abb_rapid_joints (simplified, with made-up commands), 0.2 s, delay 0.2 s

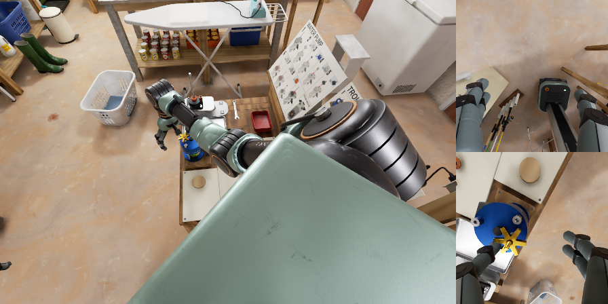R joints 34 8 60 7 -94 -81, 590 -310 983, 0 0 -100, 23 97 0, 96, tips 0 -57 146, 12 56 147, -12 56 146. L joints 29 15 84 14 -114 88, 552 337 1086, 0 0 -100, 0 -100 0, 126, tips 0 75 145, 12 -74 147, -12 -74 147. Torso joints 926. Base. Head -50 57. Camera 101 -54 1674, 35 -42 -84, -76 -64 0
T_ROB_R: MoveAbsJ [33.6,8.4,60.0,7.2,-93.8,-80.6], v10, fine, tool0;
T_ROB_R: g_MoveTo 96.0;
T_ROB_R: Set_thumb [0.0,-57.3,145.6];
T_ROB_R: Set_index [11.5,55.7,146.7];
T_ROB_R: Set_middle [-11.5,55.7,146.3];
T_ROB_L: MoveAbsJ [29.5,15.1,84.3,14.4,-113.8,88.5], v10, fine, tool0;
T_ROB_L: g_MoveTo 126.1;
T_ROB_L: Set_thumb [0.0,75.1,145.4];
T_ROB_L: Set_index [11.5,-74.1,146.5];
T_ROB_L: Set_middle [-11.5,-74.1,146.5];
Set_torso [926.1];
Set_base [0.0,0.0,0.0];
Set_head [-49.9,56.9];

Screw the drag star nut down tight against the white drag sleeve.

T_ROB_R: MoveAbsJ [31.2,8.5,64.0,7.5,-95.3,-80.0], v80, fine, tool0;
T_ROB_R: g_MoveTo 96.5;
T_ROB_R: Set_thumb [0.0,-57.2,145.3];
T_ROB_R: Set_index [11.5,56.1,146.7];
T_ROB_R: Set_middle [-11.5,56.1,146.3];
Set_base [0.2,0.1,0.0];
